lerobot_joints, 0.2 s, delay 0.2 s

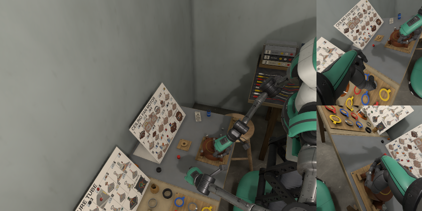R joints 33 24 -76 104 11 -61 45, 349 71 59, -2 1 -100, 81 58 -1, 1, tips 18 36 106, 18 60 108, 7 45 63, -10 43 56, -22 42 51. L joints 73 88 -95 109 107 -36 -26, 400 319 188, -11 -14 -98, -82 58 1, 31, tips 16 -15 107, 16 -78 108, 6 -44 75, -10 -40 66, -22 -39 59. Torso joints 359. Base. Camera 238 836 1235, 37 -62 -70, -91 -39 -13
{"right_j1.pos": 32.6, "right_j2.pos": 23.8, "right_j3.pos": -76.4, "right_j4.pos": 103.9, "right_j5.pos": 11.3, "right_j6.pos": -60.7, "right_j7.pos": 45.3, "right_grip.pos": 1, "right_thumb_x.pos": 17.7, "right_thumb_y.pos": 36.0, "right_thumb_z.pos": 105.9, "right_index_x.pos": 18.1, "right_index_y.pos": 60.3, "right_index_z.pos": 107.8, "right_middle_x.pos": 6.7, "right_middle_y.pos": 44.6, "right_middle_z.pos": 62.9, "right_ring_x.pos": -10.0, "right_ring_y.pos": 43.3, "right_ring_z.pos": 55.6, "right_little_x.pos": -21.7, "right_little_y.pos": 41.7, "right_little_z.pos": 51.1, "left_j1.pos": 73.1, "left_j2.pos": 87.9, "left_j3.pos": -95.1, "left_j4.pos": 109.5, "left_j5.pos": 107.4, "left_j6.pos": -36.1, "left_j7.pos": -25.5, "left_grip.pos": 32, "left_thumb_x.pos": 15.7, "left_thumb_y.pos": -15.1, "left_thumb_z.pos": 107.2, "left_index_x.pos": 15.8, "left_index_y.pos": -78.5, "left_index_z.pos": 107.6, "left_middle_x.pos": 6.5, "left_middle_y.pos": -43.6, "left_middle_z.pos": 74.6, "left_ring_x.pos": -9.9, "left_ring_y.pos": -40.1, "left_ring_z.pos": 66.2, "left_little_x.pos": -21.5, "left_little_y.pos": -38.9, "left_little_z.pos": 59.4, "t1.pos": 359.2, "forward.pos": 0.0, "left.pos": 0.0, "turn_left.pos": 0.0}

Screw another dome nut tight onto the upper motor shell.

{"right_j1.pos": 22.3, "right_j2.pos": 7.1, "right_j3.pos": -70.5, "right_j4.pos": 95.8, "right_j5.pos": -14.2, "right_j6.pos": -91.4, "right_j7.pos": 82.3, "right_grip.pos": 0, "right_thumb_x.pos": 18.9, "right_thumb_y.pos": 45.9, "right_thumb_z.pos": 101.0, "right_index_x.pos": 20.1, "right_index_y.pos": 49.9, "right_index_z.pos": 102.2, "right_middle_x.pos": 6.8, "right_middle_y.pos": 43.8, "right_middle_z.pos": 63.4, "right_ring_x.pos": -10.1, "right_ring_y.pos": 43.0, "right_ring_z.pos": 55.6, "right_little_x.pos": -21.2, "right_little_y.pos": 41.4, "right_little_z.pos": 51.4, "left_j1.pos": 73.1, "left_j2.pos": 87.8, "left_j3.pos": -95.1, "left_j4.pos": 109.4, "left_j5.pos": 107.4, "left_j6.pos": -36.1, "left_j7.pos": -25.4, "left_grip.pos": 33, "left_thumb_x.pos": 15.8, "left_thumb_y.pos": -15.2, "left_thumb_z.pos": 108.0, "left_index_x.pos": 15.7, "left_index_y.pos": -78.3, "left_index_z.pos": 108.4, "left_middle_x.pos": 5.7, "left_middle_y.pos": -44.1, "left_middle_z.pos": 74.6, "left_ring_x.pos": -10.0, "left_ring_y.pos": -40.2, "left_ring_z.pos": 65.7, "left_little_x.pos": -21.3, "left_little_y.pos": -38.9, "left_little_z.pos": 59.4, "t1.pos": 359.1, "forward.pos": 0.0, "left.pos": 0.0, "turn_left.pos": 0.0}
